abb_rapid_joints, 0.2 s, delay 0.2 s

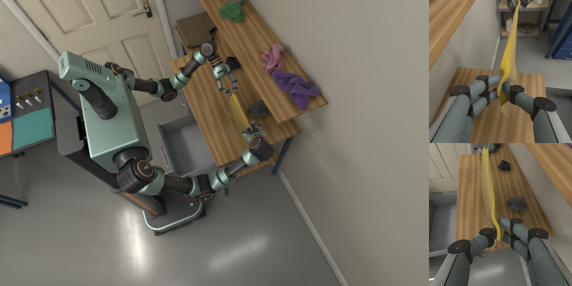R joints 34 10 97 59 -105 31, 580 -121 1137, 20 72 -66, 98 -15 14, 0, tips 0 -7 146, 12 5 147, -12 5 147. L joints 34 8 97 57 -105 31, 581 114 1137, 20 -72 -66, -98 -15 -14, 0, tips 0 10 146, 12 -7 147, -12 -5 147. Torso joints 807. Base. Camera 274 -607 2148, 11 43 -90, 93 -36 -6
T_ROB_R: MoveAbsJ [33.8,9.6,96.9,58.5,-105.2,30.5], vmax, fine, tool0;
T_ROB_R: g_MoveTo 0.0;
T_ROB_R: Set_thumb [0.0,-6.7,145.7];
T_ROB_R: Set_index [11.5,4.6,147.4];
T_ROB_R: Set_middle [-11.5,4.7,146.8];
T_ROB_L: MoveAbsJ [33.9,8.5,96.8,57.4,-105.3,30.6], vmax, fine, tool0;
T_ROB_L: g_MoveTo 0.0;
T_ROB_L: Set_thumb [0.0,10.2,145.7];
T_ROB_L: Set_index [11.5,-7.3,146.9];
T_ROB_L: Set_middle [-11.5,-5.3,146.9];
Set_torso [807.3];
Set_base [0.0,0.0,0.0];

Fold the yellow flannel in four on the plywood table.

T_ROB_R: Set_thumb [0.0,16.7,132.2];
T_ROB_R: Set_index [11.5,-15.0,137.0];
T_ROB_R: Set_middle [-11.5,-13.1,137.3];
T_ROB_L: Set_thumb [0.0,-13.0,132.7];
T_ROB_L: Set_index [11.5,10.8,138.0];
T_ROB_L: Set_middle [-11.5,12.1,137.9];
